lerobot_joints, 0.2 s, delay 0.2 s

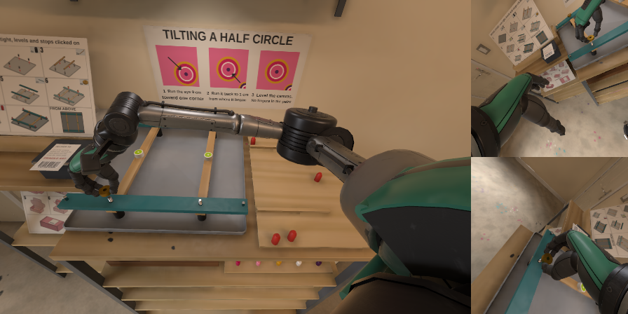R joints 76 29 -74 96 70 -61 7, 507 38 114, 0 0 -100, 54 84 0, 20, tips 15 30 124, 24 65 125, 5 65 125, -10 43 56, -22 42 51. L joints 57 105 -44 130 98 -54 9, 398 323 217, 0 -1 -100, -93 37 0, 96, tips 15 12 123, 21 -106 124, 4 -106 125, -13 -107 122, -28 -104 102. Torso joints 280. Base. Head -33 38. Camera 111 -46 491, 60 -43 -67, -54 -84 5
{"right_j1.pos": 76.4, "right_j2.pos": 28.9, "right_j3.pos": -74.2, "right_j4.pos": 95.9, "right_j5.pos": 70.2, "right_j6.pos": -61.2, "right_j7.pos": 6.9, "right_grip.pos": 21, "right_thumb_x.pos": 14.9, "right_thumb_y.pos": 30.0, "right_thumb_z.pos": 123.9, "right_index_x.pos": 23.9, "right_index_y.pos": 64.6, "right_index_z.pos": 125.2, "right_middle_x.pos": 5.4, "right_middle_y.pos": 64.9, "right_middle_z.pos": 125.1, "right_ring_x.pos": -10.2, "right_ring_y.pos": 43.0, "right_ring_z.pos": 56.2, "right_little_x.pos": -22.1, "right_little_y.pos": 42.1, "right_little_z.pos": 50.9, "left_j1.pos": 57.0, "left_j2.pos": 104.7, "left_j3.pos": -44.0, "left_j4.pos": 129.6, "left_j5.pos": 97.9, "left_j6.pos": -54.3, "left_j7.pos": 8.8, "left_grip.pos": 100, "left_thumb_x.pos": 15.0, "left_thumb_y.pos": 12.0, "left_thumb_z.pos": 123.1, "left_index_x.pos": 21.1, "left_index_y.pos": -105.7, "left_index_z.pos": 124.2, "left_middle_x.pos": 4.0, "left_middle_y.pos": -106.2, "left_middle_z.pos": 125.3, "left_ring_x.pos": -12.5, "left_ring_y.pos": -106.9, "left_ring_z.pos": 121.5, "left_little_x.pos": -28.1, "left_little_y.pos": -104.4, "left_little_z.pos": 102.2, "t1.pos": 279.7, "forward.pos": 0.0, "left.pos": 0.0, "turn_left.pos": 0.0, "pan.pos": -32.9, "tilt.pos": 38.0}

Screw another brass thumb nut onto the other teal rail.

{"right_j1.pos": 75.5, "right_j2.pos": 28.6, "right_j3.pos": -74.6, "right_j4.pos": 95.5, "right_j5.pos": 69.2, "right_j6.pos": -60.1, "right_j7.pos": 6.9, "right_grip.pos": 5, "right_thumb_x.pos": 15.5, "right_thumb_y.pos": 43.9, "right_thumb_z.pos": 119.9, "right_index_x.pos": 22.7, "right_index_y.pos": 57.6, "right_index_z.pos": 123.3, "right_middle_x.pos": 6.3, "right_middle_y.pos": 58.2, "right_middle_z.pos": 122.8, "right_ring_x.pos": -10.6, "right_ring_y.pos": 42.6, "right_ring_z.pos": 56.0, "right_little_x.pos": -21.8, "right_little_y.pos": 42.1, "right_little_z.pos": 50.9, "left_j1.pos": 57.0, "left_j2.pos": 104.7, "left_j3.pos": -44.0, "left_j4.pos": 129.6, "left_j5.pos": 97.9, "left_j6.pos": -54.3, "left_j7.pos": 8.8, "left_grip.pos": 100, "left_thumb_x.pos": 15.0, "left_thumb_y.pos": 12.0, "left_thumb_z.pos": 123.1, "left_index_x.pos": 21.1, "left_index_y.pos": -105.7, "left_index_z.pos": 124.2, "left_middle_x.pos": 4.0, "left_middle_y.pos": -106.2, "left_middle_z.pos": 125.3, "left_ring_x.pos": -12.5, "left_ring_y.pos": -106.9, "left_ring_z.pos": 121.5, "left_little_x.pos": -28.1, "left_little_y.pos": -104.4, "left_little_z.pos": 102.2, "t1.pos": 279.7, "forward.pos": 0.0, "left.pos": 0.0, "turn_left.pos": 0.0, "pan.pos": -32.8, "tilt.pos": 38.0}
